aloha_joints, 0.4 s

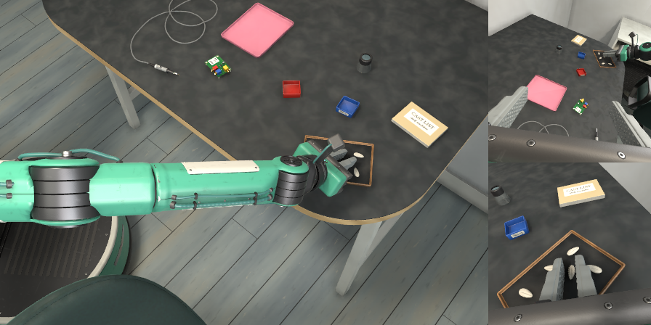R joints 96 0 -147 35 -156 -24 108, 927 -13 27, 60 59 -55, 70 -71 0, 16. L joints 17 72 22 130 -97 73 20, 507 391 291, 81 -33 -49, -35 -93 5, 110. Torso joints 471. Camera 788 -564 930, -7 51 -86, 100 7 -4
[0.301, 1.259, 0.383, 2.260, -1.688, 1.275, 0.343, 1.00, 1.672, 0.007, -2.560, 0.611, -2.727, -0.417, 1.882, 0.15, 0.471]

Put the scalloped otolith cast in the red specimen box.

[0.302, 1.259, 0.382, 2.260, -1.688, 1.275, 0.343, 1.00, 1.711, 0.020, -2.543, 0.752, -2.683, -0.191, 1.904, 0.15, 0.471]
